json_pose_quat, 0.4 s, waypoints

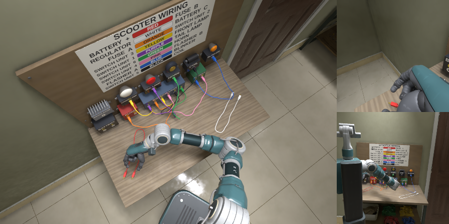R 446 -149 169, -20 69 -69, 96 29 1, 22, tips 15 22 125, 15 73 125, 6 43 74, -10 40 66, -22 39 60. Base. Camera 264 -163 1127, 17 -29 -94, -87 -49 0
{"arm": {"position": [0.446, -0.149, 0.169], "rotation": [0.312, -0.547, -0.740, -0.237], "gripper": 0.022, "thumb": [0.015, 0.022, 0.125], "index": [0.015, 0.073, 0.125], "middle": [0.006, 0.043, 0.074], "ring": [-0.010, 0.040, 0.066], "little": [-0.022, 0.039, 0.060]}, "base": [0.000, 0.000, 0.000]}

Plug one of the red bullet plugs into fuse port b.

{"arm": {"position": [0.447, -0.149, 0.058], "rotation": [0.313, -0.547, -0.739, -0.237], "gripper": 0.021, "thumb": [0.015, 0.023, 0.125], "index": [0.015, 0.072, 0.125], "middle": [0.006, 0.044, 0.074], "little": [-0.021, 0.039, 0.060]}}
